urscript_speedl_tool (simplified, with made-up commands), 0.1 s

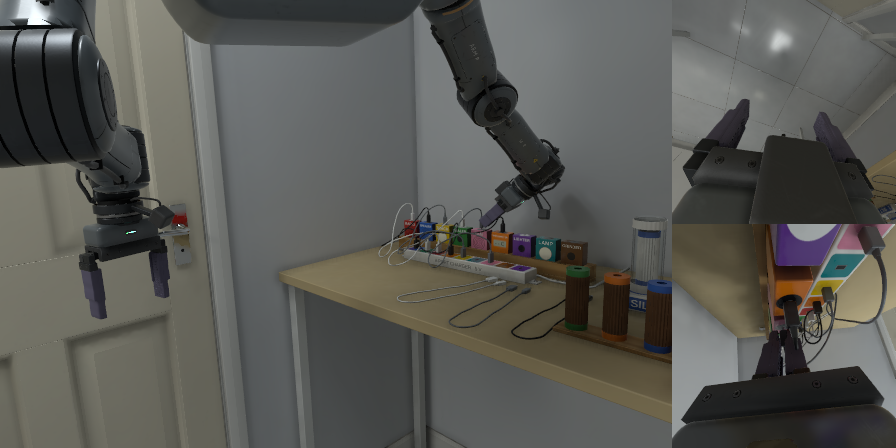R 403 256 1321, -58 69 43, -60 0 -80, 11. L -330 232 719, 0 100 0, 61 0 80, 94. Base. Camera 375, -1 18 98, 100 6 0

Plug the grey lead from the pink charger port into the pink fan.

right: speedl(in_tool([0.017, 0.011, 0.019, -0.04, 0.04, 0.00]), a=5)
right: rq_move(255)
left: speedl(in_tool([0.000, 0.000, 0.000, 0.00, 0.00, 0.00]), a=5)
left: rq_move(0)
set_base([0.000, 0.000, 0.00])
